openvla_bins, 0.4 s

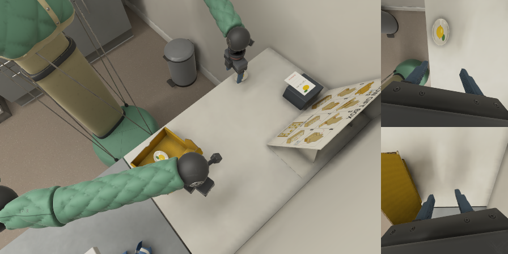R 25 199 782, 10 43 90, 78 53 -34, 50. L 200 -245 1048, 9 43 90, 47 78 -42, 79. Base. Camera 967, -10 -42 -90

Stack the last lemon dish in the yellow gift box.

128 128 128 128 128 128 116 167 101 163 127 119 107 182 128 128 128
